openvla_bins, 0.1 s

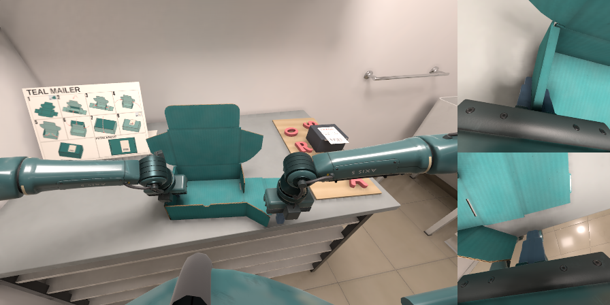R 150 194 517, 0 75 66, 100 -4 5, 0. L -182 140 599, -2 46 89, 100 -5 5, 9. Base. Head -9 41. Camera 1361, 0 -75 -66

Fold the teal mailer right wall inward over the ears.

120 136 121 128 128 128 0 128 127 127 128 128 128 18 128 128 128 128 128
